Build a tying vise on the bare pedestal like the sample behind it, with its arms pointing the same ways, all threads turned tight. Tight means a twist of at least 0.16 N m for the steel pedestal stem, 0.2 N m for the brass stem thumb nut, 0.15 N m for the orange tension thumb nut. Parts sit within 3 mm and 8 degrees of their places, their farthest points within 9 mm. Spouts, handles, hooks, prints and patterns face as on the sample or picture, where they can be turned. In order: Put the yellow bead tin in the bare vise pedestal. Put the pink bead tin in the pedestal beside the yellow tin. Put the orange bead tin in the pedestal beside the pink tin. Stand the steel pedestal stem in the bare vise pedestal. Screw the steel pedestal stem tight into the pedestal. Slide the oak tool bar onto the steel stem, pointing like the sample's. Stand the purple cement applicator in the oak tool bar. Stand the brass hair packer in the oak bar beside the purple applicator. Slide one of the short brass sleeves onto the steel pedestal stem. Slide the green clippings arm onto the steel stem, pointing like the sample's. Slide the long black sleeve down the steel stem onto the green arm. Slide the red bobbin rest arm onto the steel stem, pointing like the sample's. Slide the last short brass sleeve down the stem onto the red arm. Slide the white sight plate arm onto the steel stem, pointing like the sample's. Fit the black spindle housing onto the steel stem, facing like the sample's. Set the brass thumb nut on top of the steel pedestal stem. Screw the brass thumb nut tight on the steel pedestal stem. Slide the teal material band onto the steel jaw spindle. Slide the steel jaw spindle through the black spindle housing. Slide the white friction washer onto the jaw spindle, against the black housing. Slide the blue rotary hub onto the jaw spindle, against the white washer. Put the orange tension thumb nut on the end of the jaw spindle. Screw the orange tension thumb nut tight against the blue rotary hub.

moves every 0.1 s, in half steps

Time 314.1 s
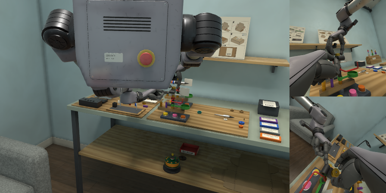C517 R543589616500600500408500539030t514524625i522569625m505570626r489540566l473537559e550531532 L526608602581558508460564435000t532422595i526394624m505460564r489463559l473464554e456562514

Rt501502500i500499500m500498500
R500502500t501506500i500496500m500494500
R500502500
Rt500505500i500496500m500494500
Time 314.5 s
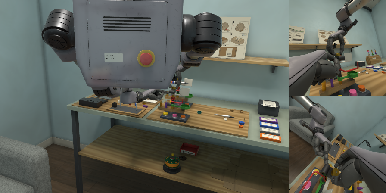C517 R543589616500600500408500539022t515528625i522566625m505565626r489540566l473537559e550531532 L526608602581558508460564435000t532422595i526394624m505460564r489463559l473464554e456562514

Rt500500499i500496500m500494500
Ri500495500m500497499
Rt500504499i500499500
R502502500498504500500t500510498i500499499m500498498r500500499l500500499
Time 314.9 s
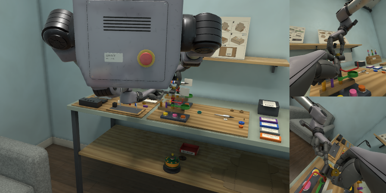C517 R543589616500600500408500539020t515527624i522563626m505562625r489540566l473537559e550531532 L526608602581558508460564435000t532422595i526394624m505460564r489463559l473464554e456562514

R502500500498520500500t501514497i500498499m500496498r500500497l500500497
R500500500500536498500t501513497i500495499m500494498
R496500497502552498500i500494498r500500497l500500497
R498500500500574500500r500500497l500500498
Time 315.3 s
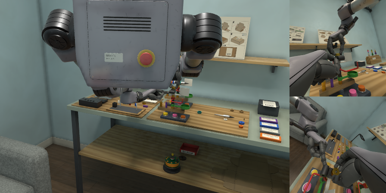C517 R543589616501600499420501559018t515530624i522564625m505562625r489540563l473537556e548545526 L526608602581558508460564435000t532422595i526394624m505460564r489463559l473464554e456562514

R498502502500592500500l500500498
R496502501500600500500t502512497r500500497l500501498
R496500501500600498500
R496500501500602498500r500501497l500501498
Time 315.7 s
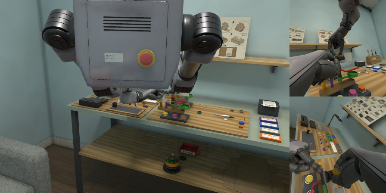C517 R543589616500600498475501597018t514530624i522564625m505562625r489540559l473538553e538558517 L526608602581558508460564435000t532422595i526394624m505460564r489463559l473464554e456562514

R496502501500602498500
R497502504500604498500
R497500504500600498500t503512497r500501498l500501499
R495500503501602496500
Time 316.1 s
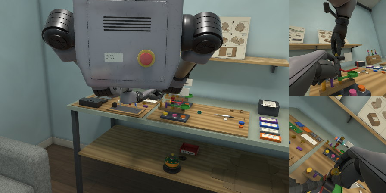C517 R543589616499600499547501588018t514530624i522563625m505561625r488541557l473539552e527557516 L526608602581558508460564435000t532422595i526394624m505460564r489463559l473464554e456562514

R497500504501594496500
R497500504500578498500
R497500504500556498500
R497500504498530498500
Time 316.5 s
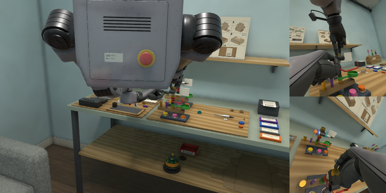C517 R543589616500600500587500549018t514529624i522563625m505561625r488542556l472539551e523546522 L526608602581558508460564435000t532422595i526394624m505460564r489463559l473464554e456562514

hold
hold
R497498504t503511497i500496499m500496498r500501500l500501499
R497498504500494500500t501505499i500498500m500498499
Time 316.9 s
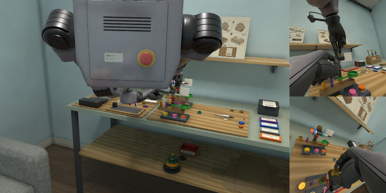C517 R543589616501600499589500546018t514529624i522563625m505562625r488542556l472540551e523544524 L526608602581558508460564435000t532422595i526394624m505460564r489463559l473464554e456562514

R497498504500472500500t500499500i500501500m500499500r500499500l500499500
R497498504500446502500m500501500r500499500l500499501
R498498502500420502500
R498500500500406502500t500499500i500501500m500501500
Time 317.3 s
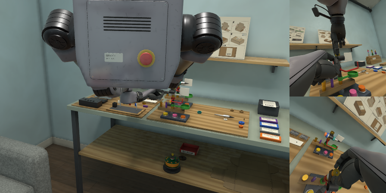C517 R542589616500600499562501578021t514528625i522564625m505564626r488542556l472539552e524553518 L526608602581558508460564435000t532422595i526394624m505460564r489463559l473464554e456562514

R500500498500400500500t500498500i500503500m500501500
R502500498500398500500t500495500i500504500m500504499
R500500500500398500500t500496500
R500500500500398502500t500498500i500501500m500504500r500499503l500499502
